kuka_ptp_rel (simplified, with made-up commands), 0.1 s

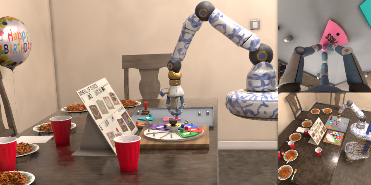R joints 0 44 -17 110 24 30 43, 481 -102 801, 0 1 -100, 23 -97 -1, 17, tips 0 -17 145, 13 8 145, -15 8 145. Torso joints 538. Base. Camera 304 2194 1292, 16 -97 -16, -99 -15 -5

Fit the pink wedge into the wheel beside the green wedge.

PTP_REL {A1 0.12, A2 0.46, A3 0.20, A4 -0.15, A5 0.15, A6 -0.31, A7 -0.08}
GRIP(12.9)
SET_index({index_x 1.0, index_y 0.3, index_z 0.6})
